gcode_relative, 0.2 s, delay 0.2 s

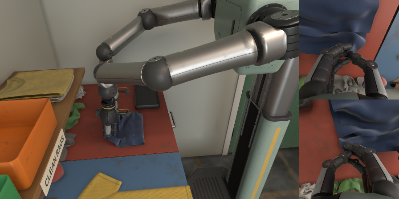R 610 -132 855, 0 0 -100, 5 100 0, 0, tips 0 -2 142, 23 -2 143, 0 13 148, -23 -3 143. L 618 32 842, 10 0 -100, 3 100 1, 0, tips 0 4 142, 23 -3 143, 0 -13 147, -23 -3 143. Base. Camera 477 799 1511, -5 -84 -54, -100 8 -3

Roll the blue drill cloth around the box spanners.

T1 G91 G1 X-7.4 Y-0.4 Z9.8
T2 G91 G1 X-6.3 Y0.9 Z11.0
